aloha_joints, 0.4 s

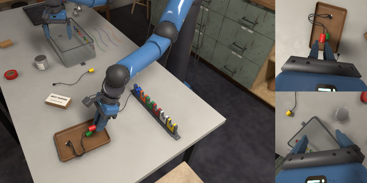R joints -11 39 79 0 -113 132, 646 -106 161, 9 3 -100, 86 -51 7, 94. L joints 21 40 58 10 -75 152, 716 421 73, 42 -2 -91, -10 -100 -2, 21. Torso joints 708. Base. Camera 864 884 733, -40 -57 -72, -82 57 0
[0.372, 0.697, 1.013, 0.183, -1.310, 2.658, 0.22, -0.188, 0.683, 1.386, 0.008, -1.971, 2.296, 1.00, 0.708, 0.000, 0.000, 0.000]

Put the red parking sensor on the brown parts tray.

[0.383, 0.769, 0.739, 0.203, -1.161, 2.594, 0.12, -0.188, 0.683, 1.385, 0.008, -1.971, 2.296, 1.00, 0.708, 0.000, 0.000, 0.000]
